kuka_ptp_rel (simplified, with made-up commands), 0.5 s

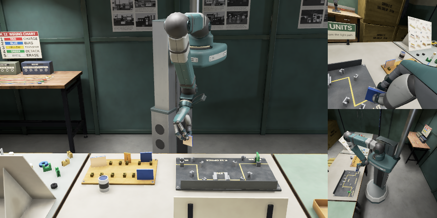R joints 77 78 138 -79 42, 164 -294 128, 44 -12 -89, -32 -95 -3, 2, tips 16 36 125, 21 51 126, 4 55 125. Torso joints 862. Base. Camera 773 -1363 728, -53 77 -35, 83 56 -2

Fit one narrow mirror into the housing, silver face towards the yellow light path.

GRIP(0.0)
SET_base({forward 65.9, left -1.8, turn_left -3.29})
